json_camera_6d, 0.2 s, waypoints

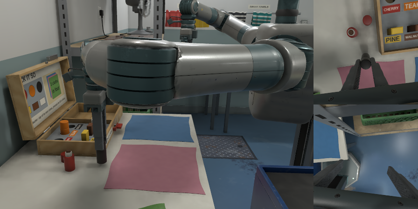R 142 -196 1285, -1 95 31, 28 -29 92, 128. L -164 112 782, -1 95 31, 3 -31 95, 28. Base. Camera 426, 1 -95 -31
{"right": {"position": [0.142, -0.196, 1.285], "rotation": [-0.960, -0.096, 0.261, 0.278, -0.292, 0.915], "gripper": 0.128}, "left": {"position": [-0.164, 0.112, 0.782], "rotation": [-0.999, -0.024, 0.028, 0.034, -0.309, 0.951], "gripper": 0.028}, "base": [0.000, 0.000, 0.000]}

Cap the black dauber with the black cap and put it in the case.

{"right": {"position": [0.143, -0.196, 1.285], "rotation": [-0.960, -0.098, 0.261, 0.278, -0.291, 0.915], "gripper": 0.128}, "left": {"position": [-0.163, 0.075, 0.770], "rotation": [-0.999, -0.024, 0.028, 0.034, -0.307, 0.951], "gripper": 0.020}, "base": [0.000, 0.000, 0.000]}
